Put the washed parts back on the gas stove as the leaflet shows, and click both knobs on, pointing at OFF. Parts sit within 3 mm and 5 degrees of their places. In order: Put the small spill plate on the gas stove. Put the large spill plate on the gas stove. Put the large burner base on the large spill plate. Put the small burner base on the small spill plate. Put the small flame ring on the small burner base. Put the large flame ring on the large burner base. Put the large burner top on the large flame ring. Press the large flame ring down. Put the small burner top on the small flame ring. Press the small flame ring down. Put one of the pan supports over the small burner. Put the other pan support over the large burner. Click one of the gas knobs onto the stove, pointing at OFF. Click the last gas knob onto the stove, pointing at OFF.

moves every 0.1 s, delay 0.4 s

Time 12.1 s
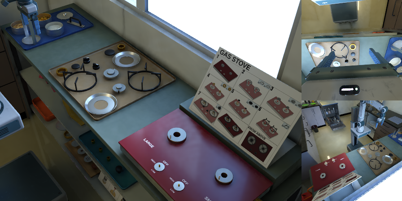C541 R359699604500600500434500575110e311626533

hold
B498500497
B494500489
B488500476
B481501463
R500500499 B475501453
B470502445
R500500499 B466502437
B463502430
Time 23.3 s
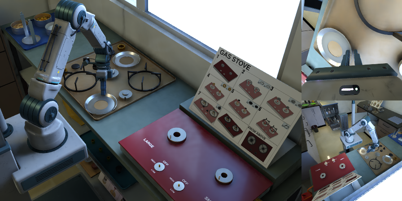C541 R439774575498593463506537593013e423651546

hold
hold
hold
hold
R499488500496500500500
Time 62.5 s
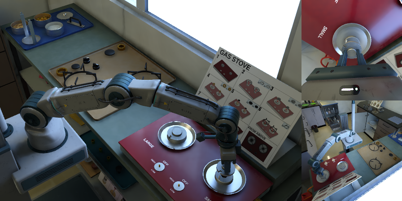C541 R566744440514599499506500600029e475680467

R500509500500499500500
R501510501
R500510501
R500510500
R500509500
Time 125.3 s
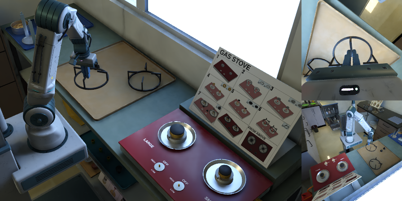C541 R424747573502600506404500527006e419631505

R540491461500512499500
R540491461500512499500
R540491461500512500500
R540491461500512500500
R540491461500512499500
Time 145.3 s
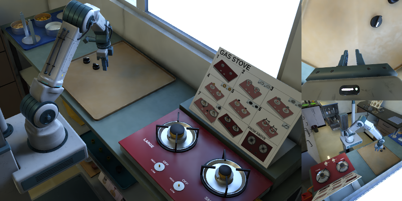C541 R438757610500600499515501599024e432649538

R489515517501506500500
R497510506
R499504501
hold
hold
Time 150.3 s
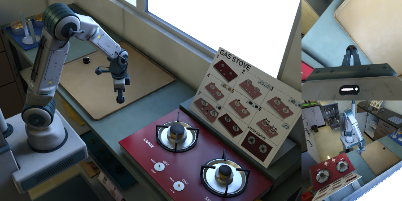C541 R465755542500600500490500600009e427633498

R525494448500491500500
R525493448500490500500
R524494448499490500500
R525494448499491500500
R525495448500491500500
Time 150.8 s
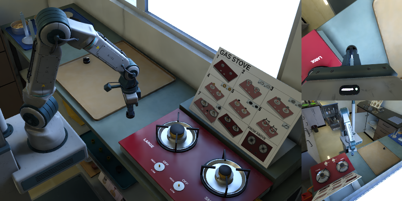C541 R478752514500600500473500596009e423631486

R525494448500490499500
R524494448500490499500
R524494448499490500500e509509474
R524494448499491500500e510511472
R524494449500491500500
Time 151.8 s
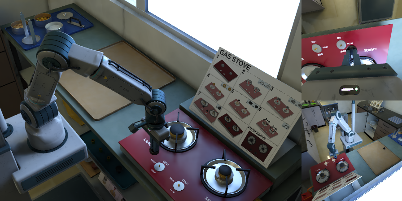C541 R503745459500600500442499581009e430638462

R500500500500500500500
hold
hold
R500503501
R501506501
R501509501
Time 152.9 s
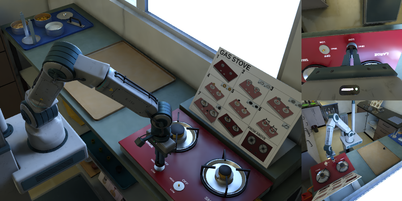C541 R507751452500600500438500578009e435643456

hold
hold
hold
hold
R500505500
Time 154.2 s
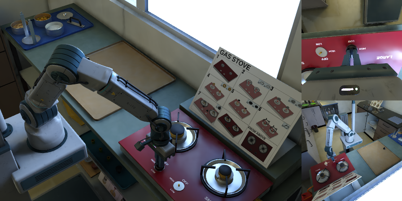C541 R507756452500600499438501578009e438645455

R500501500
R500499500
R500498500
hold
hold
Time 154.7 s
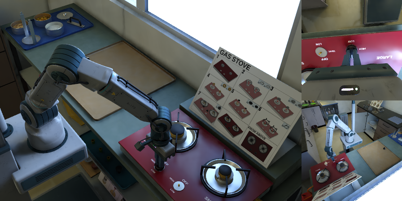C541 R507756452500600500438501578009e437645455

R500498500501500500515
hold
hold
hold
hold
hold
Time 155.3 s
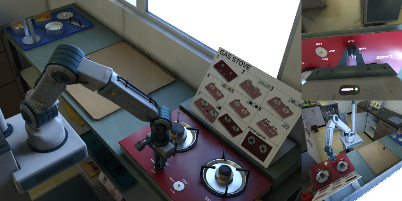C541 R507756452500600500438500578024e437645455

hold
hold
R500501501
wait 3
R498490504
R494481511
R486484526499501501500
R479494540499503502500e488486521
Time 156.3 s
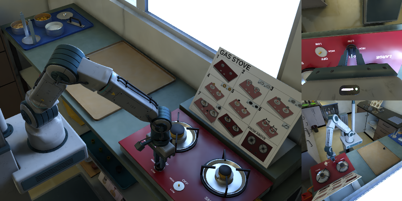C541 R507756452500600500438500578024e437645455

R476500549499503501500e489487523
R474501550499503501500e489488524
R474502550499503501500e491490524
R474503550499503502500
R474503550500503502500
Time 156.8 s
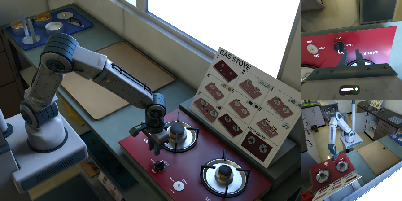C541 R500750465499600499440500580024e432639462

R474502550500503502500
R474502550500503501500
R474503550499503501500
R474503550499503502500
R475503550500503502500
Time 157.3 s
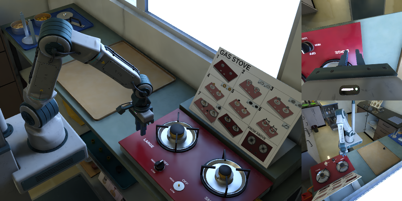C541 R487752492497600498445500583024e427634475

R475502550500503501500e503500515
R474502550500503501500e505502515
R474503550500503502500
R474503550500503502500
R474503550499503502500
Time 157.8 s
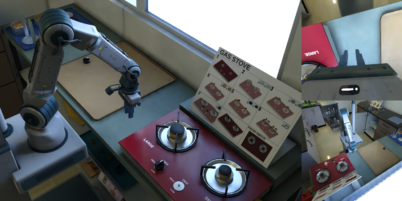C541 R473753518494600496450500586024e425632486

R474503550499503502500
R475503550500504501500
R475503550500504501500
R474503550500503501500e513511526
R474503550500503502500
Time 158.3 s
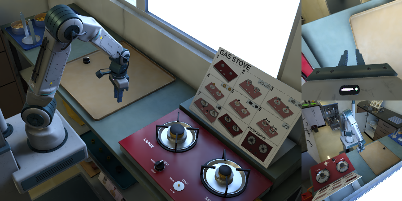C541 R459755545492600495454501589024e429634496

R474503549500503502500
R474503550500503501500
R474503550500503501500
R475503549500503502500
R475503550500503502500e504519535
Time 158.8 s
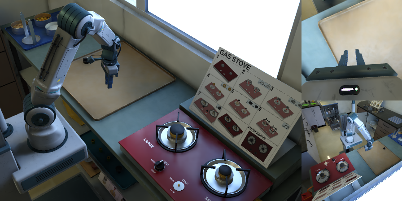C541 R446756572489599495460500592024e435639510

R474503550500503501500e502521536
R474503550500503501500
R474503549500503501500
R474503549500503501500
R474503550500503502500
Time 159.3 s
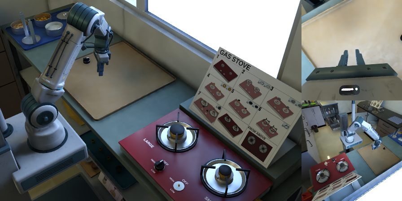C541 R433758599486599495465500594024e437647529

R475503550500504502500
R475504550500504501500e487531536
R474503549500503501500
R477504545500502501500
R484509531500502501500
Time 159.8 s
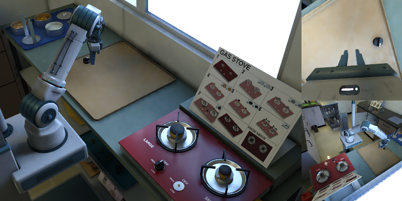C541 R419759625483598494471500596024e434660549

R491514517
R497510506
hold
hold
hold
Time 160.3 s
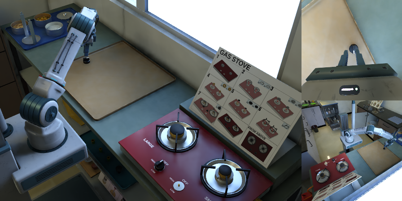C541 R408763647481598494475501597024e426676567

hold
R500500500
R500503500
R500508500500501500500
R500512500500502500500
R500513500
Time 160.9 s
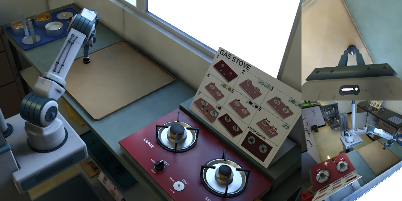C541 R407764648481598495475500597024e425678568

R500511500
R500509500
R500507500
R501504499
R501502499
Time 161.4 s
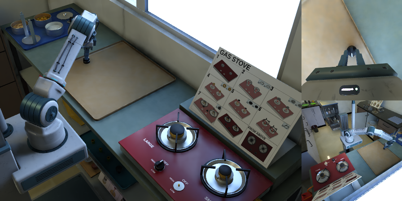C541 R407769648481598495477500597024e425680569

hold
R500501500
R500501500500500500476
hold
hold
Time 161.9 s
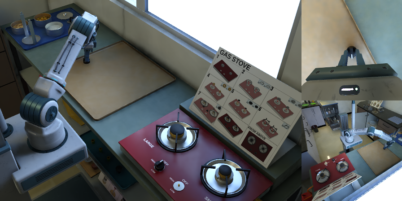C541 R407771648481598495477500597024e425681570

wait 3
R503490496
R506480489
R514478474500498500500e515473477
R522486459500497500500
R528491452500497500500
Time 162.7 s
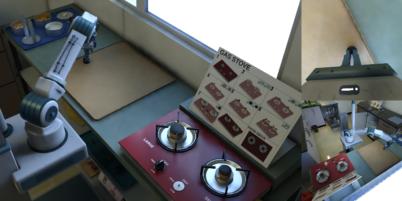C541 R407771648481598495477500597009e425681570

R528492450500497500500
R527493450500497501500
R528494449499497501500e517476462
R528493449499497500500e515478462
R528493450499497500500
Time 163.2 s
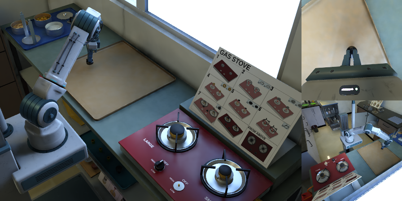C541 R416764632481598495474500597009e433667557

R528493450500497500500
R528494450500497500500
R527494450500497500500
R527494450499497500500
R528494450499497500500e501486464
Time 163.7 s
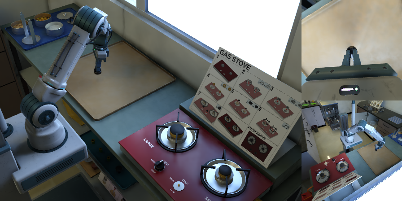C541 R432760603481598494468500595009e441652532

R528494450499497500500e500488464
R528494450500497500500e497488465
R528494450500497500500e494489468
R528494450500497500500e493490470
R528494450499497500500e493491472
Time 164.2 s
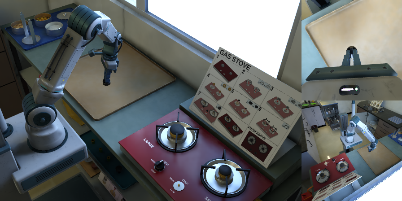C541 R445757579482598493464500593009e441644517

R528493450499497500500e492492474
R528494450499497500500e492494475
R528494450500497500500e493495477
R528494450500497500500e494496478
R528494450500497499500e495497479
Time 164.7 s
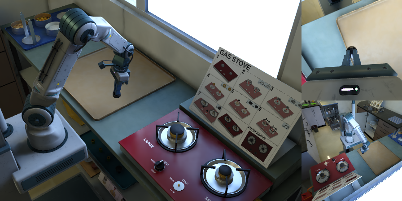C541 R460754552482598492459500591009e438639499

R528494450499497499500
R528494450499497500500
R528495450500497500500
R528495449500497500500
R528494449499497500500
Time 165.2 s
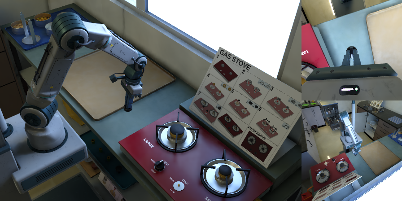C541 R474751525482598491454499589009e435636487

R528494450499497500500e505506479
R528494450500497500500
R527495450500497500500
R528495450499497499500
R528494450499497499500
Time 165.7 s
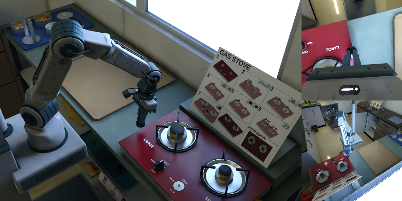C541 R489748498483598490449500586009e435637477

R528494450500497500500
R527495450500497500500e512515477
R527495450e512517476
R527494450499497499500e513519478
R528495450499497500500
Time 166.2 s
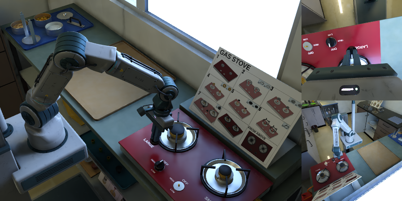C541 R504745471484598489444500583009e439642466

R527500452500497500500
R524506456500497500500
R515513471
R507518488
R502513498
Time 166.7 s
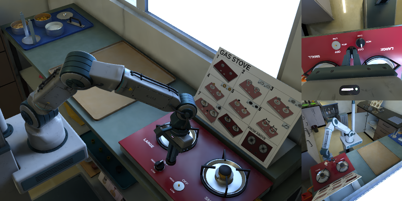C541 R518742445484598488440500580009e446652455

hold
hold
hold
R498503499
R496507497
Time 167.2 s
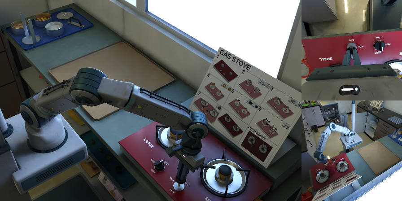C541 R525748431484598488438500578009e453661449

R496510497
R498511499
R499510500
R500509500
R500508500
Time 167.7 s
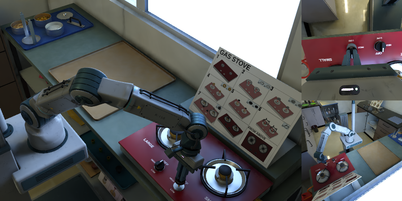C541 R524749431484598488438500578009e453660449

R500507500
R500504500
hold
hold
R499506500
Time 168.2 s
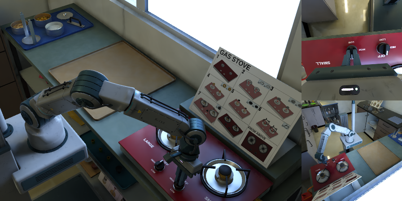C541 R524754430484598488438500578009e454662448

R499511500
R499514500
R499518499
hold
hold
R499511500
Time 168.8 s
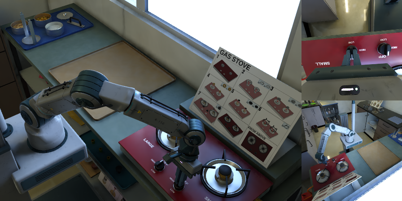C541 R524755430485598487438501578009e454662448

R500506500
R500502500
R500500500
R500499500
Re499501496
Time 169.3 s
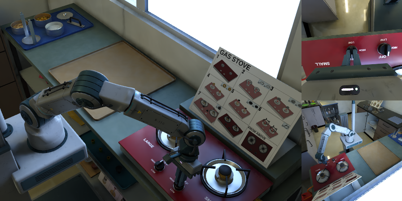C541 R524755430485598487438500578009e454662448

hold
hold
R501499500500500500515
hold
hold
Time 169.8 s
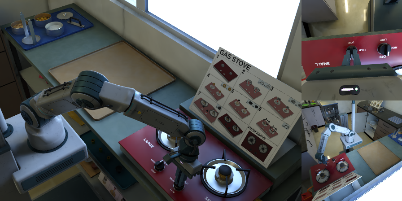C541 R524755430485598487438500578009e453662448

hold
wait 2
R499491500500500500503
R499481501500500500513
R497469502
R493463503501500499520
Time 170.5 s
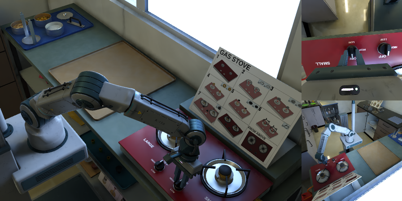C541 R524755430485598487438500578024e453662447

R486460505502500498500
R478463509503500497523
R474469512503500497500
R472476512503500496510
R477484510503500497500
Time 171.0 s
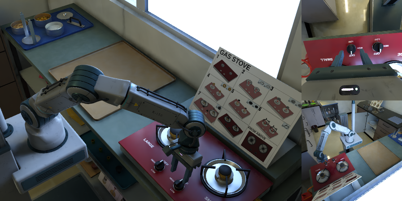C541 R523743431485598488438500578057e449657449

R483490507502500498500
R492496504
hold
hold
hold
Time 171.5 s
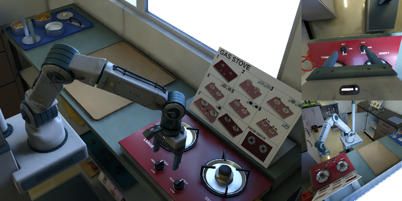C541 R510729437492599493438501578090e433643455

hold
hold
hold
hold
hold
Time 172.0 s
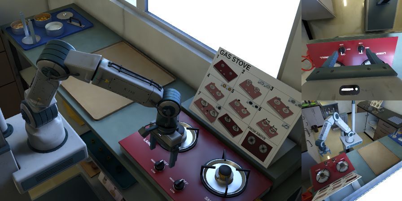C541 R508728438492599493438500578090e431641456

hold
hold
hold
hold
hold
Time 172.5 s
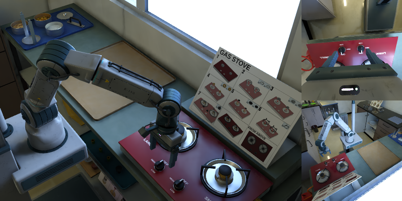C541 R508728438492599493438500578090e431641456

hold
hold
hold
hold
hold
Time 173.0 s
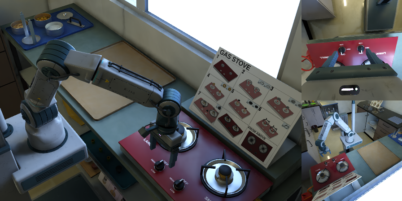C541 R508728438492599493438500578090e431641456

done
